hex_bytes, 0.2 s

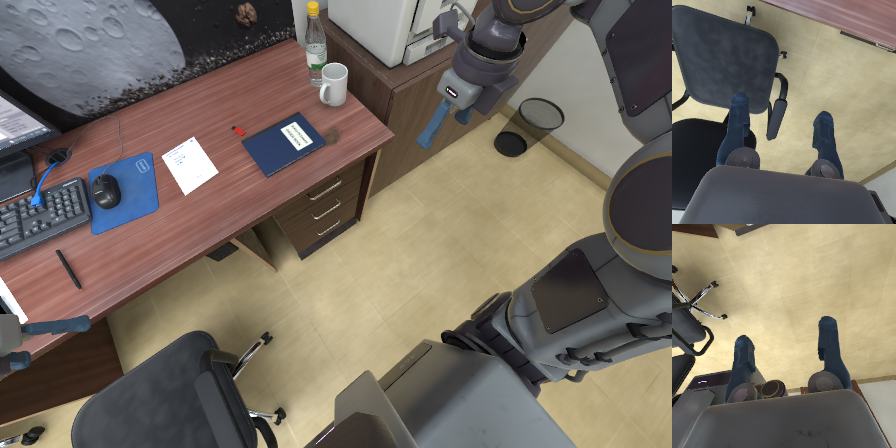R 172 271 275, 0 100 0, 81 0 58, 72. L -439 387 -38, 0 100 0, 81 0 58, 72. Base. Camera 1301, 0 93 38, 100 0 0

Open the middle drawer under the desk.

800800800800800800000800800800800800800000800800800
